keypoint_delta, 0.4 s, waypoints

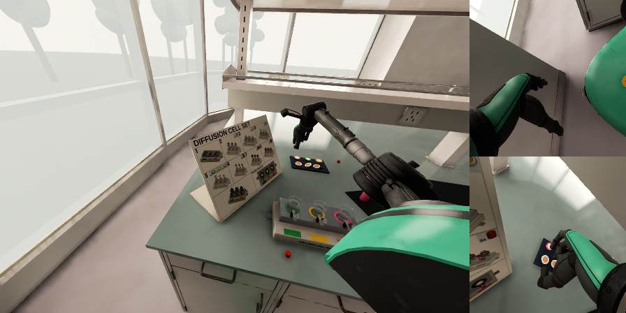R 311 359 669, -2 100 -10, 25 10 96, 29, tips 16 17 107, 16 78 108, 6 44 75, -10 40 66, -22 39 59. L -311 924 -182, -7 98 -20, 47 -14 -87, 96, tips 15 12 123, 21 -106 124, 4 -106 125, -13 -107 122, -28 -104 102. Base. Head -32 28. Camera 1343, 3 54 84, 100 -5 0

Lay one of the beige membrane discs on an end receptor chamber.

R559585514495506533515496516t500501499i500496499m500500499r500500501l501500500 L500500500 B500500500
